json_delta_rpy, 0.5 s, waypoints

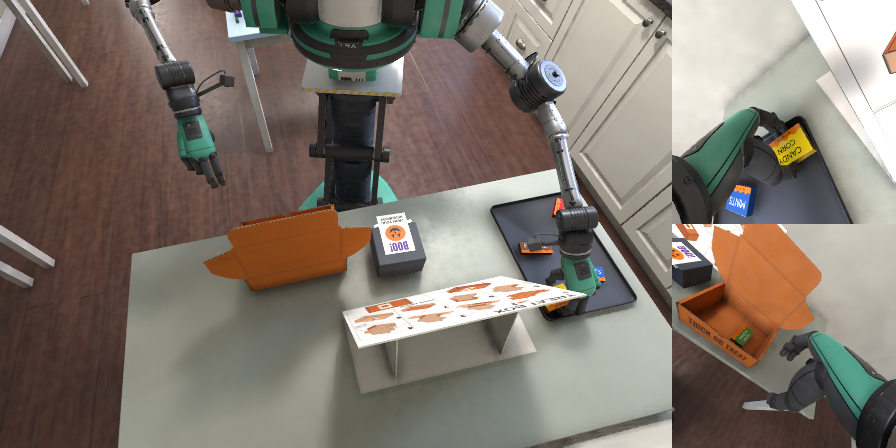R 398 -289 225, 2 1 -100, 92 39 2, 62, tips 15 8 125, 23 85 126, 6 86 125, -10 40 66, -22 39 60. L 548 557 18, 0 1 -100, -92 -40 0, 46, tips 15 -17 124, 23 -79 125, 6 -77 125, -10 -40 63, -21 -39 57. Base. Camera 936 91 927, -51 -9 -86, -12 99 -4

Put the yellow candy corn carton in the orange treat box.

{"right": {"position": {"x": 0.8, "y": 0.6, "z": -0.1}, "rotation": {"roll": 0.0, "pitch": 0.1, "yaw": 0.0}, "thumb": {"thumb_x": 0.2, "thumb_y": 0.2, "thumb_z": 0.0}, "index": {"index_x": 0.0, "index_y": 0.2, "index_z": 0.0}, "middle": {"middle_x": 0.0, "middle_y": 0.2, "middle_z": 0.4}, "ring": {"ring_x": 0.0, "ring_y": -0.1, "ring_z": -0.1}, "little": {"little_x": 0.3, "little_y": 0.8, "little_z": -0.5}}, "left": {"position": {"x": -1.0, "y": -0.3, "z": 33.8}, "rotation": {"roll": 0.1, "pitch": 0.1, "yaw": 0.0}, "grip": 0.32, "thumb": {"thumb_x": 1.0, "thumb_y": -11.9, "thumb_z": -1.7}, "index": {"index_x": -0.2, "index_y": 3.6, "index_z": 0.0}, "middle": {"middle_x": 0.0, "middle_y": 9.0, "middle_z": -2.0}, "ring": {"ring_x": 0.1, "ring_y": -0.9, "ring_z": -5.5}, "little": {"little_x": -0.3, "little_y": -1.3, "little_z": -3.9}}, "base": {"forward": 0.0, "left": 0.1, "turn_left": 0.0}}
